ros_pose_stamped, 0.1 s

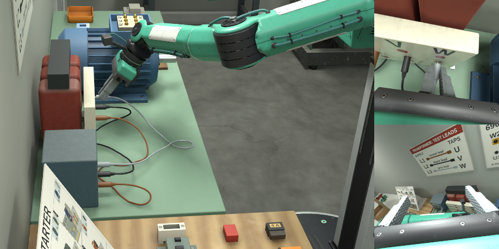R 506 -177 545, 83 51 -22, 44 -85 -31, 110. L 716 -121 90, 58 -5 -81, -9 -100 0, 12. Camera 876 1427 871, -22 -84 -49, -97 22 5
right_pose: {position: {x: 0.5060, y: -0.1774, z: 0.5447}, orientation: {x: -0.777, y: -0.090, z: -0.565, w: 0.263}}
right_gripper: {position: 0.1100}
left_pose: {position: {x: 0.7164, y: -0.1205, z: 0.0896}, orientation: {x: 0.952, y: -0.041, z: 0.304, w: 0.014}}
left_gripper: {position: 0.0116}

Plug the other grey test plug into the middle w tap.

right_pose: {position: {x: 0.5060, y: -0.1774, z: 0.5447}, orientation: {x: -0.777, y: -0.091, z: -0.565, w: 0.262}}
left_pose: {position: {x: 0.7253, y: -0.1214, z: 0.0896}, orientation: {x: 0.951, y: -0.042, z: 0.306, w: 0.015}}
left_gripper: {position: 0.0000}
